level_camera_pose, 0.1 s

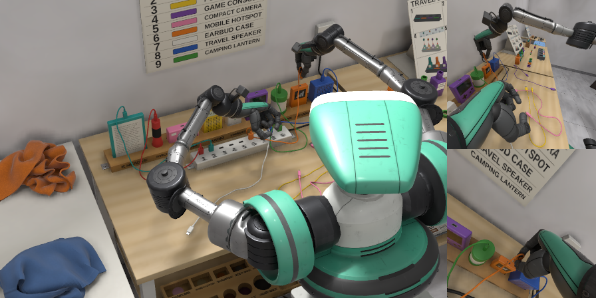R 261 1168 1658, -1 100 2, -40 -2 91, 0, tips 15 37 124, 16 55 126, 6 45 63, -10 43 56, -22 41 51. L 152 1155 1334, 57 71 -41, -59 1 -81, 10, tips 17 -29 106, 17 -65 108, 7 -43 74, -10 -40 66, -22 -39 60. Base. Camera 1324, 0 67 74, 100 -1 0
R565792665499600502460498591000t500500500i500500500m500500500r500500500l500500500 L538789583557571459441501419010t500500500i500500500m500500500r500500500l500500500 B500500500

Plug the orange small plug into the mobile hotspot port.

R565793664495600507460492591000t501511497i502488496l500500501 Lt500501500
